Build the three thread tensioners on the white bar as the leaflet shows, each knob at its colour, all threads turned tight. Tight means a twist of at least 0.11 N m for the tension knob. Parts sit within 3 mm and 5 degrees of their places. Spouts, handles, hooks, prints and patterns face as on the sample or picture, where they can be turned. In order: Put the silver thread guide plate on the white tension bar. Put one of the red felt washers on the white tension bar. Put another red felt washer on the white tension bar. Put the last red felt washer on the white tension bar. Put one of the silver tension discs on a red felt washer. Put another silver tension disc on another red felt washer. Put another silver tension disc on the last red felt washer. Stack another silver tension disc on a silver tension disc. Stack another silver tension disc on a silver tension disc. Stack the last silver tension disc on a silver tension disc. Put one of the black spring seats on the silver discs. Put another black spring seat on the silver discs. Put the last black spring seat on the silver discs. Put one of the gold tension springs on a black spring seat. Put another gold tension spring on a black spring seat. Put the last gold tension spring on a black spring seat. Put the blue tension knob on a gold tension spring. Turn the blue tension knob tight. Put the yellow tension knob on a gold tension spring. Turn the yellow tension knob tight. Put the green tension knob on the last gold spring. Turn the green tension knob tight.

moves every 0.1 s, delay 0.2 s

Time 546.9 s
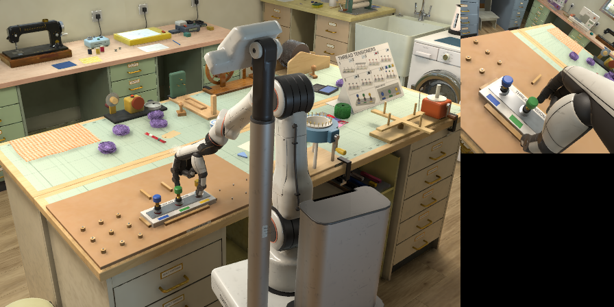C527 R463731650493599490420500560049t521519677i520618678m509562605r486557594l470555584e535613561

R504500483i502496500
R497500482
R490500484
R485499489i502502501
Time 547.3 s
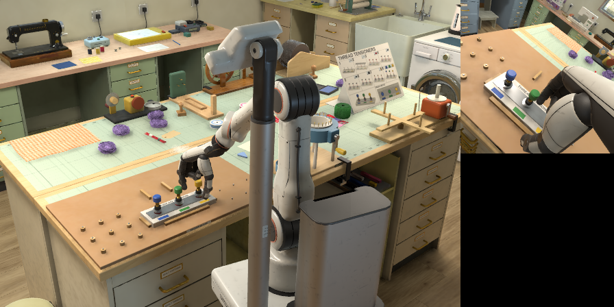C527 R467731646492599491420500560047t521519677i519613677m509562605r486557594l470555584e538613555

R483500496i501505501
R483500502i500507501
R486500509i499510501
R490500516i498511501
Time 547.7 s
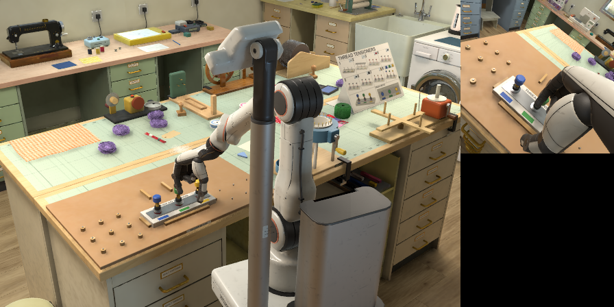C527 R462731641493599490420500560043t521519677i523606678m509562605r486557594l470555584e538612554

R498500519i498511500
R505500519i497507499
R510499514i498501499
R513499510i498497500
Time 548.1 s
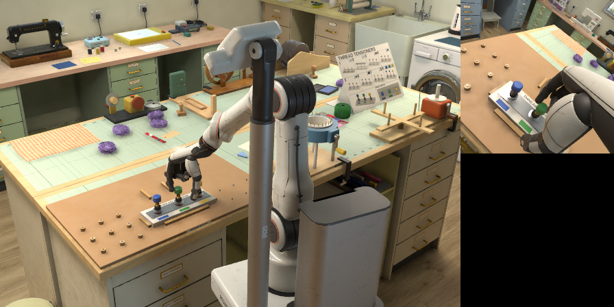C527 R457731644493599490419500559048t521520677i523615679m509562605r486557594l470555584e535613559

R516499504i499496500
R516500498i500495500
R514500492i501496500
R510500486i501496500
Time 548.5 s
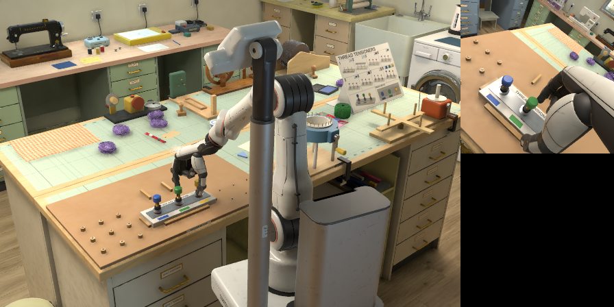C527 R463731650493599490420500560049t521519677i520618678m509562605r486557594l470555584e535613561

R504499483i501495500
R497500482i502496500
R490500484i503498500
R485500488
